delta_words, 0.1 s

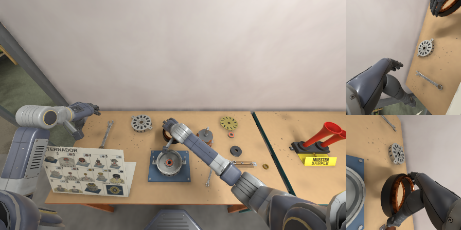R 8 682 436, 29 91 30, -72 1 70, 96, tips 23 -22 118, 22 116 117, 5 115 120, -13 110 119, -28 110 98. L -388 502 381, -36 91 20, -50 0 -87, 96, tips 15 12 123, 21 -106 124, 4 -106 125, -13 -107 122, -28 -104 102. Base. Head 0 50. Camera 812, 0 77 64, 100 0 0

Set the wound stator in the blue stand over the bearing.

R left 8 up 9 near 37 cw 4t494530508i499481506m499490501r500498501 L near 1 tipaway 0m500500500 B500500500
